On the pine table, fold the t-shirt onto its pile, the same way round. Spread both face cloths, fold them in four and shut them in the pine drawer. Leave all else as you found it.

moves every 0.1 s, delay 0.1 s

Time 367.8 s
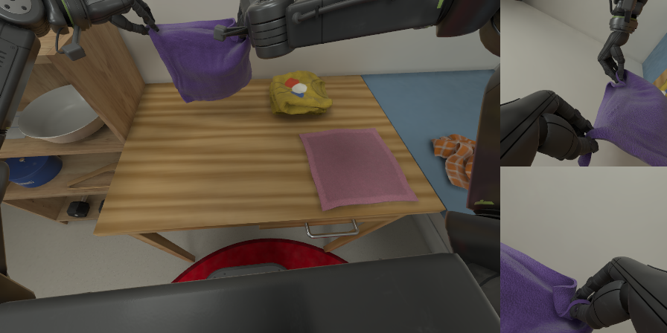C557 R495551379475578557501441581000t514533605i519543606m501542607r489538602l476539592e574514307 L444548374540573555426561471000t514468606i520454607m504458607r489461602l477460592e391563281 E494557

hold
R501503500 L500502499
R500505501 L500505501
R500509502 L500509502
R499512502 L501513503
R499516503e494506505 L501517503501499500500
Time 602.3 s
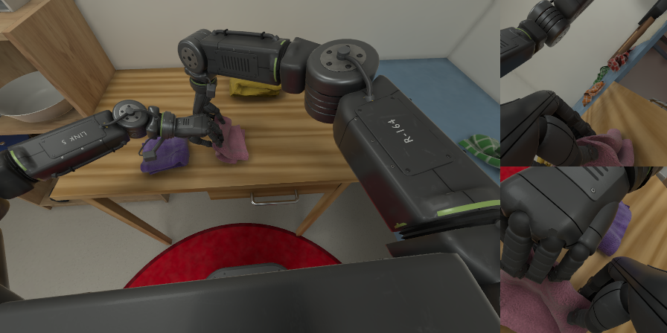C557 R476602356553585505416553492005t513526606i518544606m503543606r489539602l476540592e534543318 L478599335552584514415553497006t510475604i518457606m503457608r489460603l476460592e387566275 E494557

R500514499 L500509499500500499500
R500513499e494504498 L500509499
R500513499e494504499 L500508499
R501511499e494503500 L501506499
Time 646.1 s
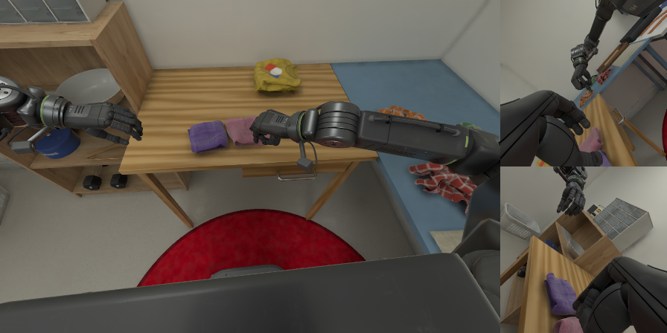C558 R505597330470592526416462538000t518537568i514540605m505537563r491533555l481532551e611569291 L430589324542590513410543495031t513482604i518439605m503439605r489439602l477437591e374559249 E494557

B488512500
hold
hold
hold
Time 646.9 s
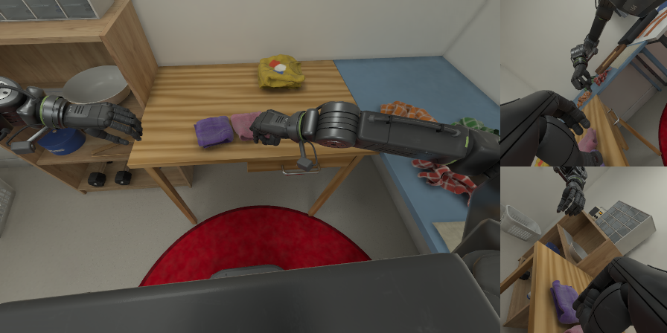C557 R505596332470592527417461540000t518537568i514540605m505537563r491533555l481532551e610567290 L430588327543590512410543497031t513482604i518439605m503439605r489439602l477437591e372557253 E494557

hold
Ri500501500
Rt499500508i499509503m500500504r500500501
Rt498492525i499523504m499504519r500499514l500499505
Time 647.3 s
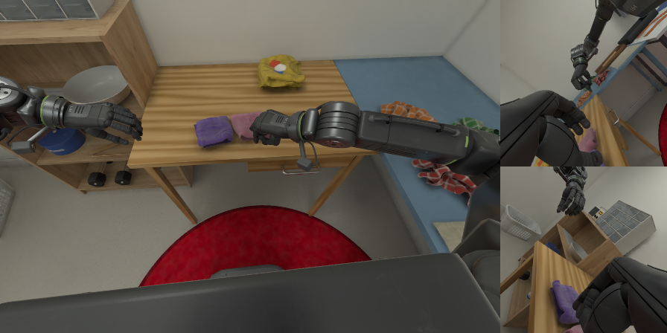C557 R505596332470592526417461540000t518537568i515539604m505537563r491533555l481532551e609567290 L430588327543590512410543497031t513482604i518439605m503439605r489439602l477437591e372557253 E494557

Rt496472536i501541502m498524537r499511535l500502524
Rt496457528i502538499m499543537r498536545l497524539
Rt497462513i503528496m500549523r498552534l494548533
Rt499476501i502515496m499534507r499543514l494549515
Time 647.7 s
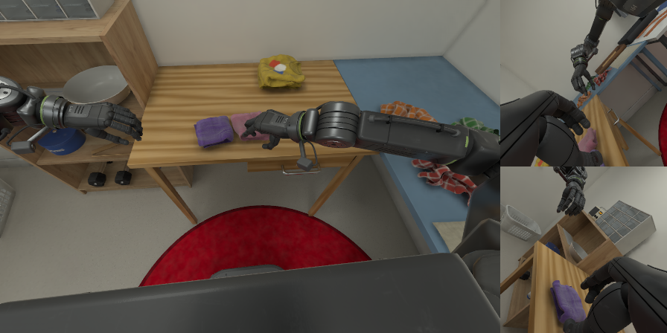C557 R505596332470592526417461540052t514507605i515578607m504565603r490551597l479540583e610567290 L430588327543590512410543497031t513482604i518439605m503439605r489439602l477437591e372557253 E494557

Rt499489498i502509497m500516500r500523501l499533498
Rr500512498l501515494
Rt500497500i501504499l501507496
Rl501505497
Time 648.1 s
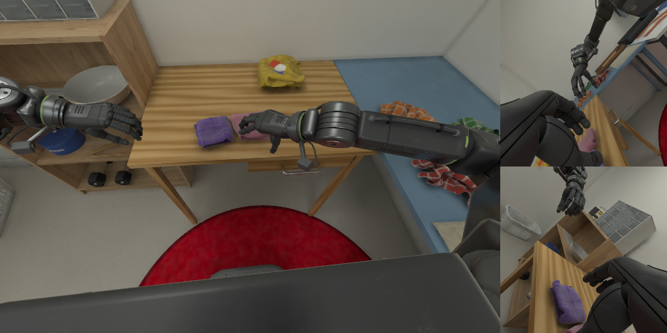C557 R505596332470592526417461540080t513491603i517586605m504589605r489587603l476585588e610567290 L430588327543590512410543497031t513482604i518439605m503439605r489439602l477437591e372557253 E494557

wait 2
Rl499502499
R501501499t500508501i500497501m500497500r500497500l499497502
R503503498500502501500t500513501i500491501m500491500r500491500l500492504
R506506498500503502500t500515501i500488501m500488500r500489500l500491504
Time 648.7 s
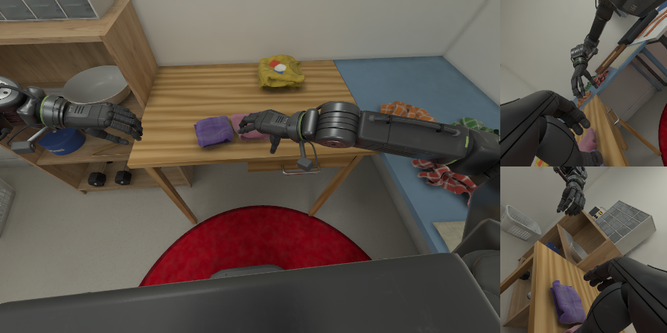C557 R505596332470592526417461540080t513491604i518588604m504589605r489589602l476587586e610567290 L430588327543590512410543497031t513482604i518439605m503439605r489439602l477437591e372557253 E494557

R510509498500506503500t500513500i500488500m500488500r500489500l501490504
R514512497500508503500t500511500i500490500m500488500r500489500l500490502
R519516497499510504500t500507500i500490500m500489500r500489500l500492501
R522520496499512505500t500506500i500498500m500499500r500493500l500496500
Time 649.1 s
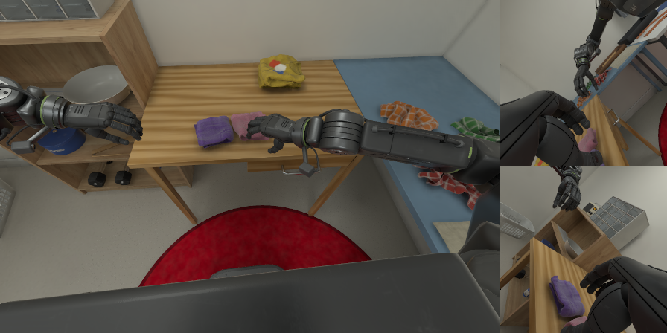C557 R508598332469591528420459545054t513508604i517574606m504575605r489576602l477575592e611569286 L430588327543590512410543497031t513482604i518439605m503439605r489439602l477437591e372557253 E494557

R523522496500513505500t500513499i500495500m500498500r500495500l500498500
R523522496501514505500t500501500i500498500m500497500
R523522496501514505500t500506499i500495499
R523523496501514505500t500494500i500499500
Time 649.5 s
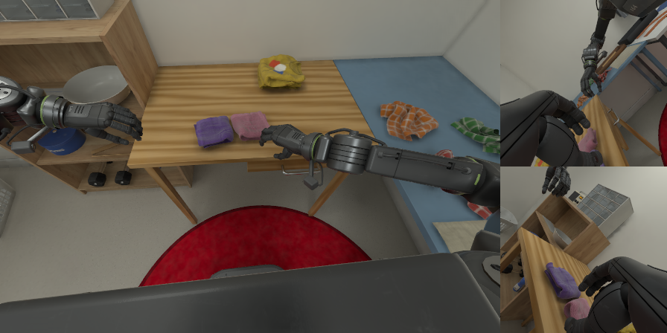C557 R515605331469589532430455556038t513518604i517568606m504569605r489568602l477569592e616573278 L430588327543590512410543497031t513482604i518439605m503439605r489439602l477437591e372557253 E494557

R523523496501514505500
R523523496502514504500
R523523496502514504500
R523523496502514504500
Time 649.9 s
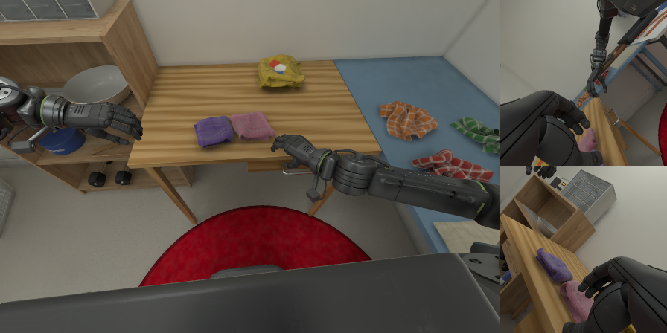C557 R523613330469587539444451566041t513513604i517567606m504566605r489567602l477569592e618576270 L430588328543590512410543497031t513482604i518439605m503439605r489439602l477437591e372557253 E494557

R523524496502513504500
R522523495503513503500
R522523495504514503500
R522523494505514502500
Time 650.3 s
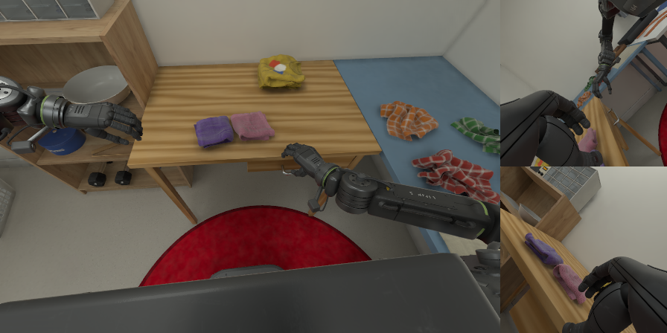C557 R531620329472585545457447573042t513512604i517567606m504566605r489567602l477569592e620579262 L430588328543590512410543497031t513482604i518439605m503439605r489439602l477437591e372557253 E494557

R522523494505515502500e500508486
R522523495505515502500
R521523495505515502500
R521523495506514502500
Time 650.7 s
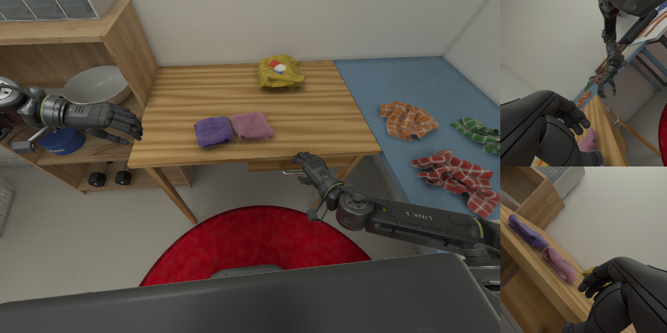C557 R538627328478581554471442576042t513512604i517567606m504566605r489567602l477569592e620582257 L430588328543590512410543497031t513482604i518439605m503439605r489439602l477437591e372557253 E494557

R521524496506514501500
R520525497505513501500
R520527498504513500500
R519528500503512500500
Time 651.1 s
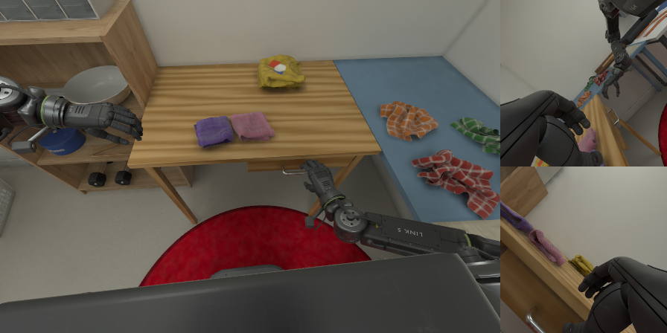C557 R544634327485578561482437576042t513512604i517567606m504566605r489567602l477569592e618586253 L430588328543590512410543497031t513482604i518439605m503439605r489439602l477437591e372557253 E494557

R517526503503510500500
R514524505502508500500
R511520505501506500500
R508515504501504500500
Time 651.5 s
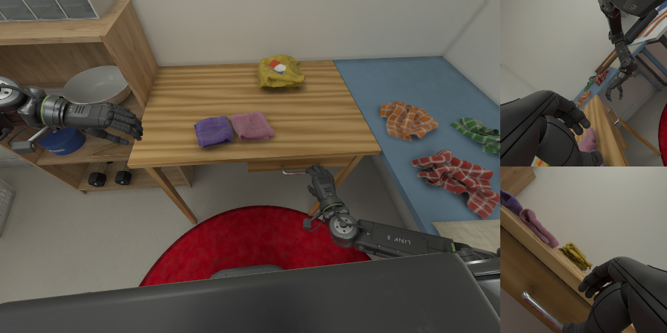C557 R550643328493575565492434575042t513512604i517567606m504566605r489567602l477569592e616592251 L430588328543590512410543497031t513482604i518439605m503439605r489439602l477437591e372557253 E494557

R505509502
hold
hold
hold
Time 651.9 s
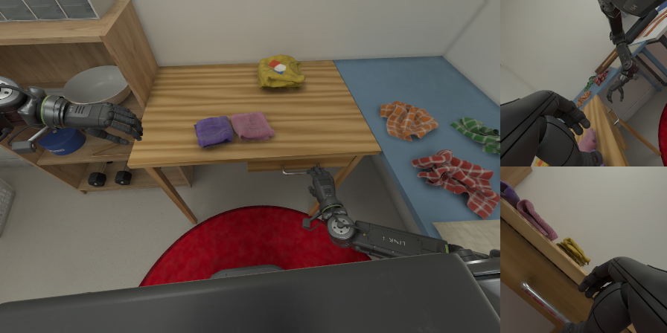C557 R552646329495575566494434575042t513512604i517567606m504566605r489567602l477569592e614594250 L430588328543590512410543497031t513482604i518439605m503439605r489439602l477437591e372557253 E494557

R500501500t500503500i500496500m500497500r500496500l500497500
R500502501i500498500m500499500r500495500l500495500
R499503503500501500500t500511499i500494499m500497499
R499504504t500501500i500498500m500499500
R499504505t500508499i500494499m500497500
R499505505t500498500i501500500
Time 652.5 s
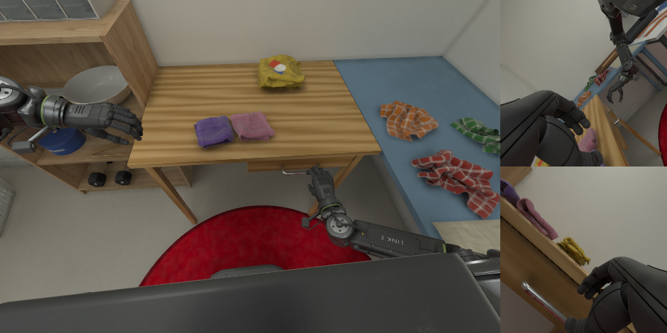C557 R552646330495575566494434575031t513519604i517562605m504564605r489562603l477564592e614595250 L430588328543590512410543497031t513482604i518439605m503439605r489439602l477437591e372557253 E494557

R499505505500501500500t500505500i500497500m500499500
R499505505t500497501i500502500m500499500
R499505506
R499505506i500502500
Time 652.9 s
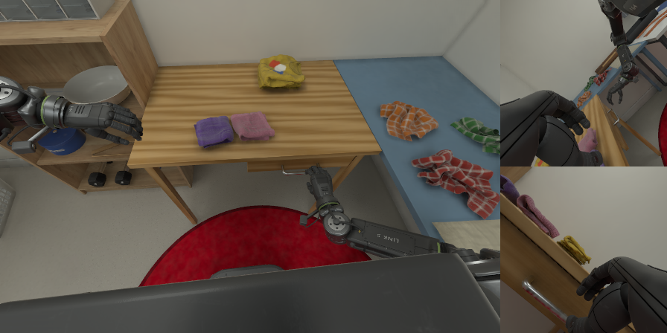C557 R551648332496575566495434575028t513521604i518560605m504562605r489562603l477564592e612596251 L430588328543590512410543497031t513482604i518439605m503439605r489439602l477437591e372557253 E494557

R499505506500501500500
R500505505e498502506
R500505505
R500505505
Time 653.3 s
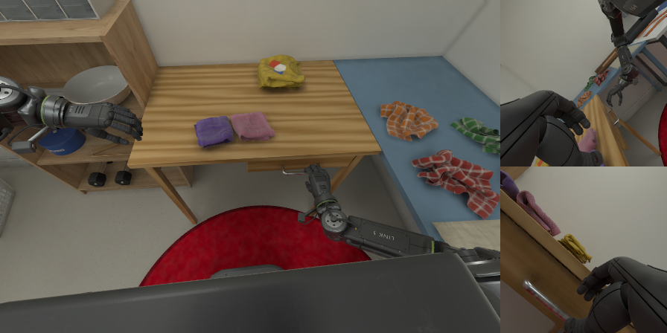C557 R551649334496575566496434575031t513518605i518562605m504561605r489562603l477564592e611598252 L430588328543590512410543497031t513482604i518439605m503439605r489439602l477437591e372557253 E494557

R499505505
R500506505
R500506505
R500506505
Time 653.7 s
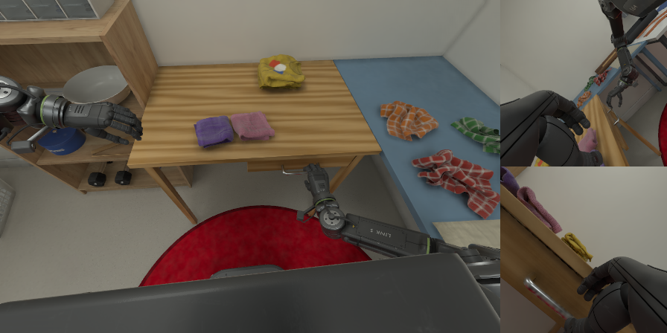C557 R551650336497575566496434575031t513518605i518562605m504561605r489562603l477564592e610599253 L430588328543590512410543497031t513482604i518439605m503439605r489439602l477437591e372557253 E494557

R500505505
R500506505
R500506505
R499506505
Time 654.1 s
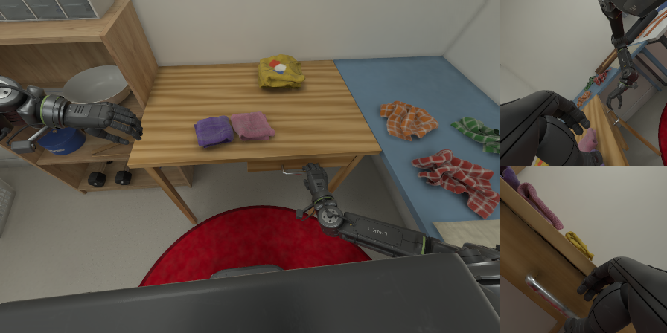C557 R551652338497575566496434575031t513518605i518562605m504561605r489562603l477564592e609600254 L430588328543590512410543497031t513482604i518439605m503439605r489439602l477437591e372557253 E494557

R500506504
R500506504
R500506504
R500506505
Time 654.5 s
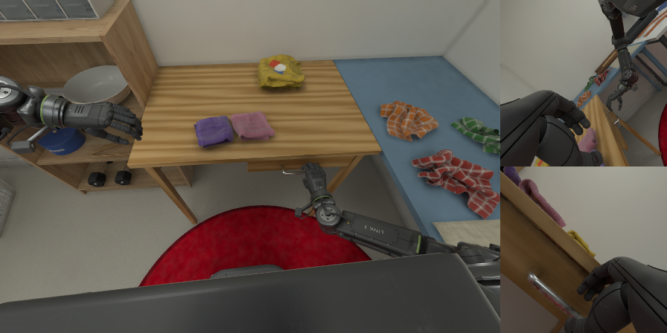C557 R550653339496575566496434575031t513518605i518562605m504561605r489562603l477564592e608601255 L430588328543590512410543497031t513482604i518439605m503439605r489439602l477437591e372557253 E494557

R500506505
R500506505
R500507504
R500507504
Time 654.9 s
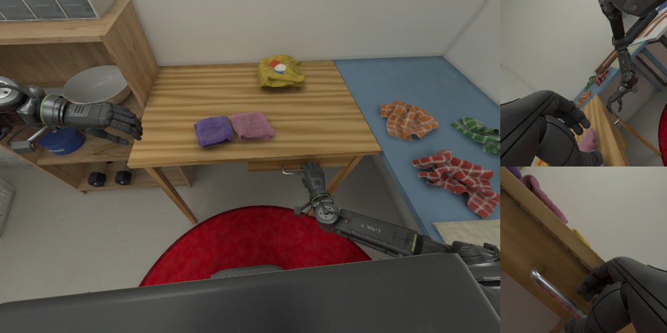C557 R550655341496575566496434575031t513518605i518562605m504561605r489562603l477564592e607603255 L430588328543590512410543497031t513482604i518439605m503439605r489439602l477437591e372557253 E494557

R500507504
R500507504
R500506504
R500507504
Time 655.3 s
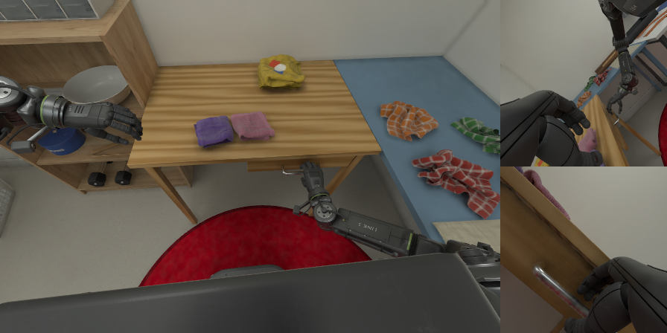C557 R550657343497575566496434575031t513518605i518562605m504561605r489562603l477564592e605604256 L430588328543590512410543497031t513482604i518439605m503439605r489439602l477437591e372557253 E494557

R500507504
R500506504
R500506503
R500505502
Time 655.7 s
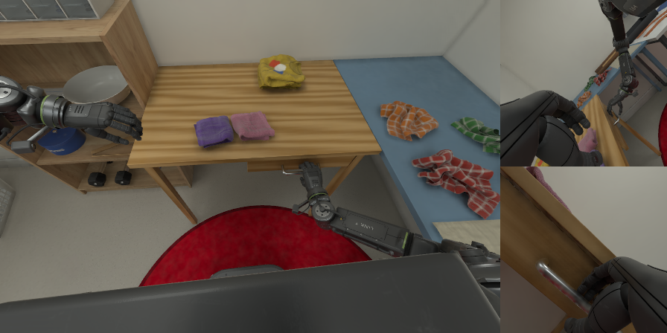C557 R550659344496575566496434575031t513518605i518562605m504561605r489562603l477564592e604605257 L430588328543590512410543497031t513482604i518439605m503439605r489439602l477437591e372557253 E494557

hold
hold
hold
Rt500501500r500499500
Rt500505500i500496500m500495500r500494500l500496500
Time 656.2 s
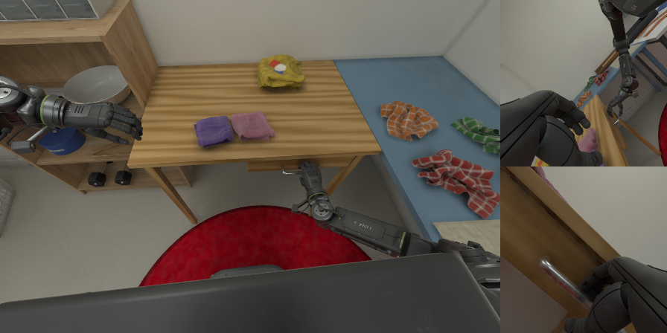C557 R550660345496575566496434575031t513518605i518562605m504561605r489562603l477564592e603606257 L430588328543590512410543497031t513482604i518439605m503439605r489439602l477437591e372557253 E494557

hold
Rt500505500i500495500r500494500l500496500
Rt500504500i500495500m500495500r500494500l500495500
Rt500504500i500496500m500495500r500494500l500495500
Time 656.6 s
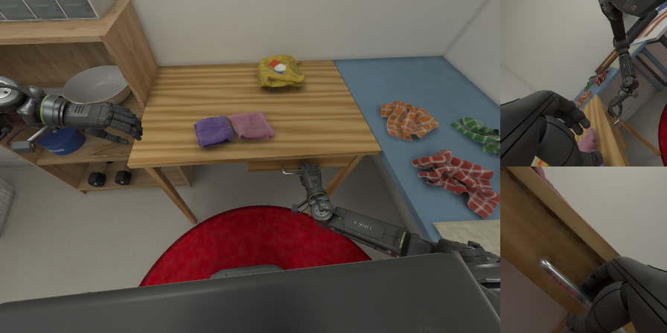C557 R550660345497575566496434575022t513523605i518557605m504557605r489556603l477560592e603606257 L430588328543590512410543497031t513482604i518439605m503439605r489439602l477437591e372557253 E494557

Rt500504500i500495500r500494500l500495500
Rt500504500i500495500m500495500r500494499l500494500
Rt499504500i500495500m500495500r500494500l500494500
Rt499505500i500495500m500495500r500494500l500496500
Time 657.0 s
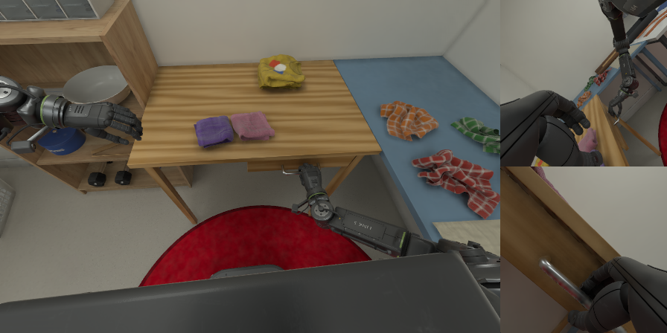C557 R550660345497575566496434575011t513527605i518551605m504551605r489549602l476554592e603606257 L430588328543590512410543497031t513482604i518439605m503439605r489439602l477437591e372557253 E494557

Rt500505500i500495500m500495500r500495500l501500500
Rt500505500i500495500m500495500r500500499
Rt500505500i500495500m500495500
Rt500504500i500499500m500498500r500499499l500498499
